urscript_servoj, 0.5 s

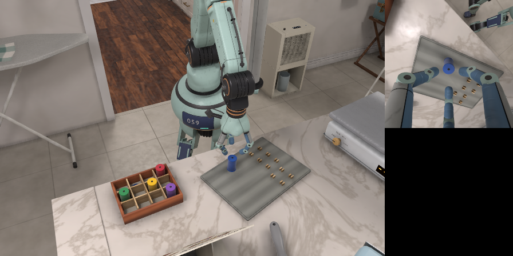R joints -29 14 113 -5 47 -106, 363 207 110, -1 0 -100, -75 66 1, 45, tips 0 -31 147, 26 15 147, -27 15 146. Torso joints 273. Base. Camera 1156 312 882, -72 -22 -65, -28 96 -2
servoj([-0.5098, 0.2422, 1.9745, -0.0871, 0.8163, -1.8553])
rq_move(174)
set_thumb([0.000, -0.031, 0.147])
set_index([0.026, 0.015, 0.147])
set_middle([-0.027, 0.015, 0.146])
set_torso([0.273])
set_base([0.000, 0.000, 0.0000])

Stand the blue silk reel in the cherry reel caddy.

servoj([-0.5033, 0.3154, 2.0078, -0.0965, 0.7098, -1.8484])
set_middle([-0.027, 0.016, 0.146])
set_base([0.000, 0.000, 0.0001])
